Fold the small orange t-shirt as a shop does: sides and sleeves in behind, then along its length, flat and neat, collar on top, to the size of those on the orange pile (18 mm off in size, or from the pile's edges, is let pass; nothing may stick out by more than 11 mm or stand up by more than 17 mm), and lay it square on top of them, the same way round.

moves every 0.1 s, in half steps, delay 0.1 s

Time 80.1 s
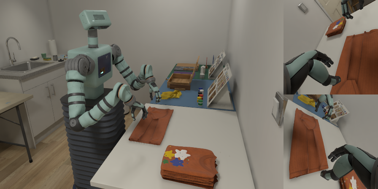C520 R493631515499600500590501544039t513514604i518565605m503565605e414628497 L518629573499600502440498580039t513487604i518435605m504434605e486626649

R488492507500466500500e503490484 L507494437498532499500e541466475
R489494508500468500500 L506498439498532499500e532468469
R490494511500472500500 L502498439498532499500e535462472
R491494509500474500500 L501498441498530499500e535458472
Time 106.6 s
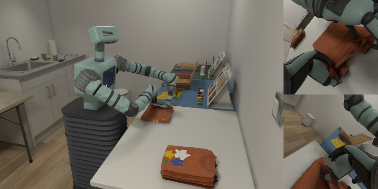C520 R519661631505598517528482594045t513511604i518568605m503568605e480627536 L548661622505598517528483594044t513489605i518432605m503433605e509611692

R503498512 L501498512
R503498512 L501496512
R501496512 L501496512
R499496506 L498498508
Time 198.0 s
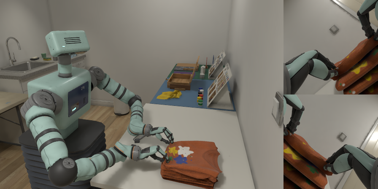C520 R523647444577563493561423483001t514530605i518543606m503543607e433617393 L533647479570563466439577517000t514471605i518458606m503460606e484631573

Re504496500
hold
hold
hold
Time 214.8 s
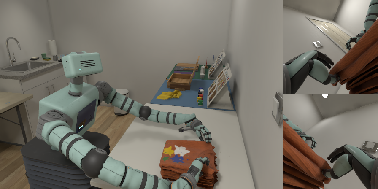C520 R559646428559556558540417539030t513518604i518561605m503561606e459611397 L576647476520556420486583554030t513482604i518439605m503440605e501643556

R502498510 L498496495
L496496498
hold
hold
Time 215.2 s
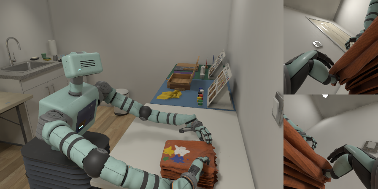C520 R560646429559556558540417539030t513518604i518561605m503561606e460612398 L576648474520556420486583555030t513482604i518439605m503440605e501643554

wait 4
L495494502
hold
hold
L497496501
Rt500503500i500497500m500497500 Lt500497500i500502500m500503500
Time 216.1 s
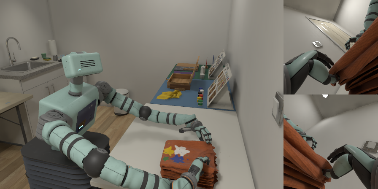C520 R560646429559556558540417539030t513518604i518561605m503561606e460612398 L576647474520556420486583555030t513482604i518439605m503440605e501643555

R497498501t500506500i500495500m500494500 Lt500495500i500504500m500505500
Ri500495500 L496496503t500495500i500504500m500505500
R496498503t500504500i500495500m500494500 Lt500496500i500504500m500505500
Rt500504500i500495500m500494500 Lt500496500i500505500m500505500
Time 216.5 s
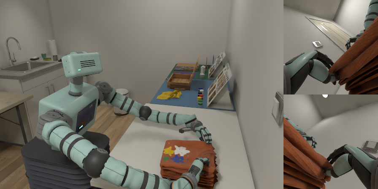C520 R560646429559556558540417539020t513523604i518556605m503555606e460612398 L576647474520556420486583555021t513478604i518443605m503444605e501643555

Ri500495500m500494500 Lm500505500
Rt500504500i500494500m500494500 Lt500496500i500505500m500505500
Rt500504500i500494500m500494500 Lt500496500i500505500m500506500
Rt500504500i500494500m500494500 Lt500496500i500505500m500506500
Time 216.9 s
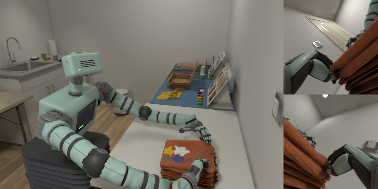C520 R560646429559556558540417539009t513527605i518549606m503548606e460612398 L576647474520556420486583555012t513474604i518449605m503451606e501643555

Rt500505500i500494500m500494499 Lt500496500i500505500m500506500
Rt500505500i500493499m500493499 Lt500495500i500505500m500506500
Rt500506500i500492498m500493499 Lt500495500i500506500m500506499
Rt500505499i500496499m500498499 Lt500494500i500506499m500506499
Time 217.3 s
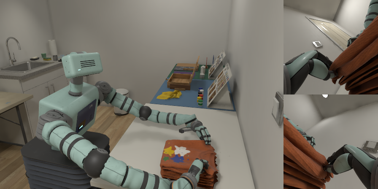C520 R560646429559556558540417539003t513528606i518544606m503543606e460612398 L576647474520556420486583555003t513471605i518453606m503457606e501643555

Rt501518494i498489495m501494496 Lt500493499i500508498
Rt503529488i497482492m501490494 Lt500490497i499507498m501505498
Rt504535483i497477488m502487493 Lt502478492i498514494m501509495
Lt503468485i497521490m502513493
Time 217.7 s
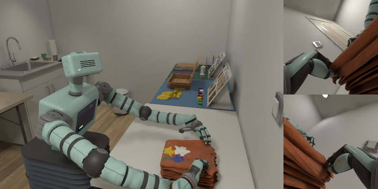C520 R560646429559556558540417539001t512529606i518543606m502542606e460612398 L576647474520556420486583555001t513471606i518456606m503458607e501643555

Lt504465483i498522489m502514492
Lt505466483
hold
R496498500
hold
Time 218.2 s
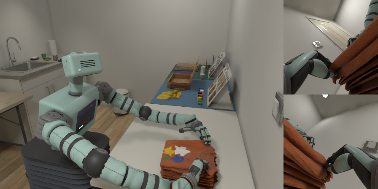C520 R560646429559556558540417539001t512529606i518542606m501542606e460612398 L576647474520556420486583555000t513471606i518457606m503458607e501643555

R496498503
R496498503 L496498503
hold
R496498500
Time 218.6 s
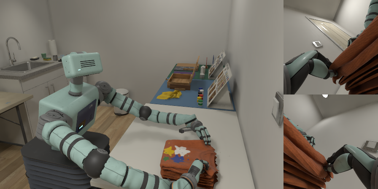C520 R560647429559556558540417539001t512529606i518542606m501542606e460612398 L576648475520556420486583555000t513471606i518457606m503458607e501643555

R496500500
hold
R496498503
R496498503
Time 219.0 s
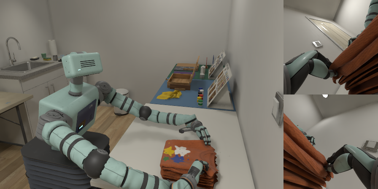C520 R560647429559556558540417539001t512529606i518542606m501542606e460613398 L576648475520556420486583555000t513471606i518457606m503458607e501643555

hold
hold
R495492502 L495492502
R495488502 L494488504
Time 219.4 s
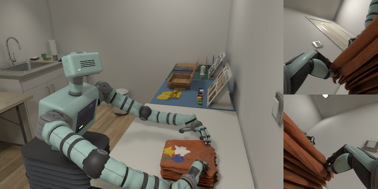C520 R560647429559556558540417539001t512529606i518542606m501542606e460613398 L576648475520556420486583554000t513471606i518457606m503458607e501643555

R495484502 L494484504
R494482504 L494482504
R492480503 L492480503
R492478503 L492480503
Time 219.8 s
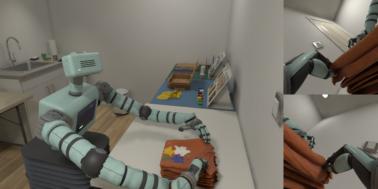C520 R559645429559556558540417539001t512529606i518542606m501542606e459611397 L575645475520556420486583555000t513471606i518457606m503458607e501643556

R494480504 L493480501498500499500
R494482504 L495480502
R495484502 L495482502
R495486502 L495486502
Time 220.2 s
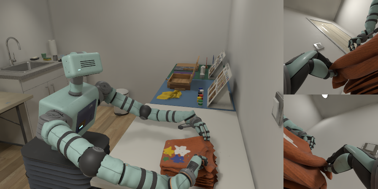C520 R559641429559556558540417539001t512529606i518542606m501542606e458608395 L574641475520556420486583554000t513471606i518457606m503458607e501643558

R495490502 L496492503
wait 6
Lt504467484m501513492
Lt502477490i498512494m501506495
Lt501494497i499498499m500493500
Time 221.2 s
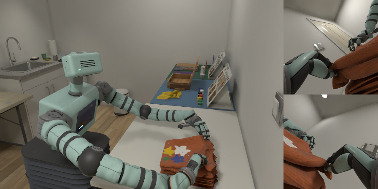C520 R558640429559556558540417539001t512529606i518542606m501542606e457607394 L574640475520556419486583554000t513471606i518457606m503458607e501643558

Lt500504499i500490500m500491498
Lt500506499i502487500m499490498
Lt500507500i502490500m500492499
Lt500503500i501497500m500496500
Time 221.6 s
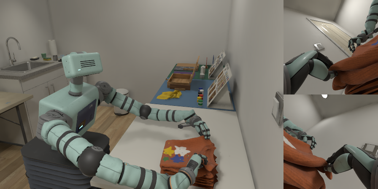C520 R558640429559556558540417539001t512529606i518542606m501542606e457607394 L574640475520556419486583554011t513472604i517449606m504449605e501643558

Lm500499500
Li499502500m500501500
hold
Li500501500
hold
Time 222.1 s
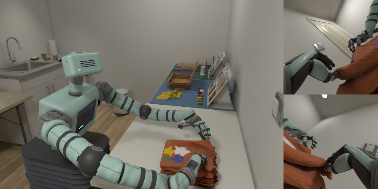C520 R558640429559556558540417539001t512529606i518542606m501542606e457607394 L574640475520556419486583554016t513475604i518446606m504446605e501643558

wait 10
L496498500
L495500497
L493502497
L493504497
L495502497
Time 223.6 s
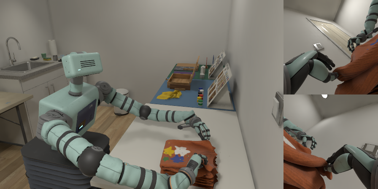C520 R558640429559556558540417539001t512529606i518542606m501542606e457607394 L574641474520556419486583554016t513475604i518446606m504446605e501643558

L495500497
L495500497
hold
L497496501
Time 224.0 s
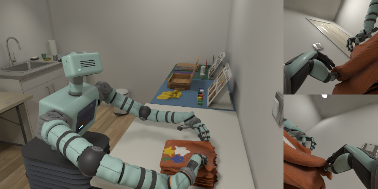C520 R558640429559556558540417539001t512529606i518542606m501542606e457607394 L573642473520556419486583554016t513475604i518446606m504446605e500644557

hold
Lt500498500i500504500m500502500
Lt500496500i500506500m500505500
Lt500496500i500506500
L496498503t500496500i500506500m500505500
